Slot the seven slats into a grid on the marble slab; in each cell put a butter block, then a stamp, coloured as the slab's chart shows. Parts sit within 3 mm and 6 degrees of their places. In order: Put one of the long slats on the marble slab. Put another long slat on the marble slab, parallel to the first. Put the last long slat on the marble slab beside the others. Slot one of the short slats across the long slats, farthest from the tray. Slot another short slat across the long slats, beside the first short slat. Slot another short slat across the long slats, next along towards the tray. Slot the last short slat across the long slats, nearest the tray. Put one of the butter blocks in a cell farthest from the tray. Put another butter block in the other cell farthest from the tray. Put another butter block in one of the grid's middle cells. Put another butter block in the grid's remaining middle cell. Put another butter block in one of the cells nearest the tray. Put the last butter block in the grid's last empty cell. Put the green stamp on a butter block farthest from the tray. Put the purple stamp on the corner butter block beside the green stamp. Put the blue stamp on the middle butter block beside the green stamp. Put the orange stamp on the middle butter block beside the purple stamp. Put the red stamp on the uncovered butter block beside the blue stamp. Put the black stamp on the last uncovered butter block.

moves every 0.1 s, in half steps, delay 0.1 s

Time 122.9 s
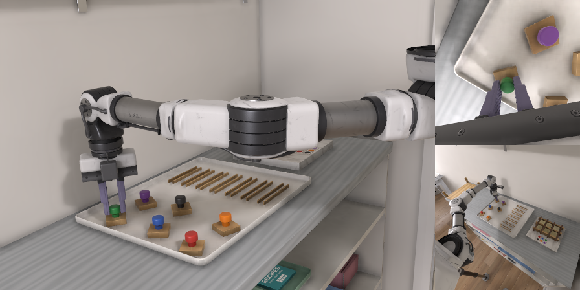C517 R441603471501600500597499523022e513545418

R533450538499494498500
R551460560498490497500
R564474578498488497500
R570484586499486498500
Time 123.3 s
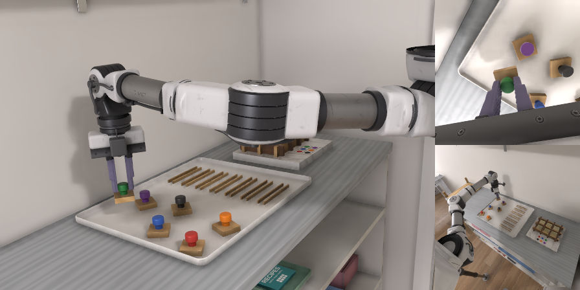C517 R447593478502600499596498527022e514539419

R572490587500486496500
R571494585500486496500
R571494588498486497500e492502536
R572494587499486498500
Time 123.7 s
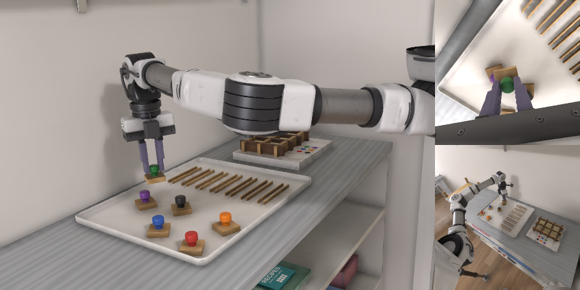C517 R462590496504600498593497537022e512537424

R572494587501486497500
R571492585501486497500
R570492586500484496500
R571492588500484496500
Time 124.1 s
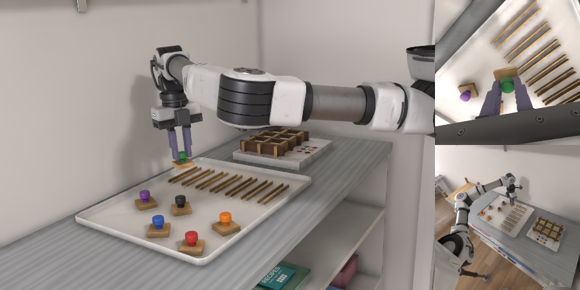C517 R477589515506600498589496546022e510536433

R571492588501486497500
R572490587501486497500
R571490585501486497500
R571492585499486498500
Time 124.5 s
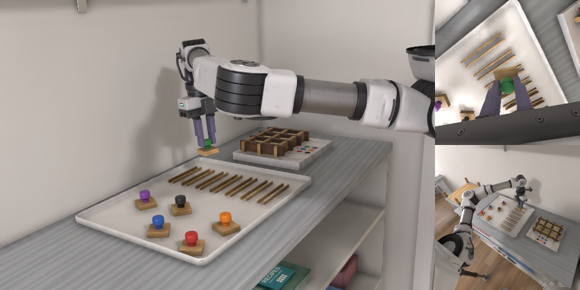C517 R492587533508600498583494556022e510535447

R572492587501486497500
R572492587501486497500
R570490586500486496500
R571492585500486496500
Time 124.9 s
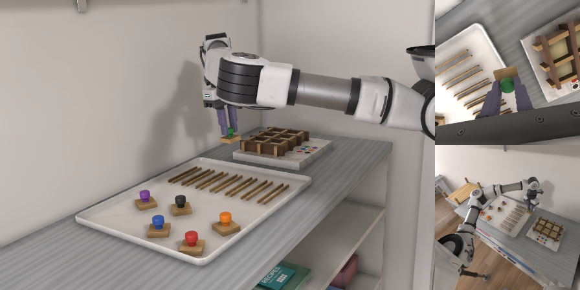C517 R507585551510599498576493564022e511533462

R572494587501486497500
R572494587501486497500
R572494587501486497500
R572498587501486497500
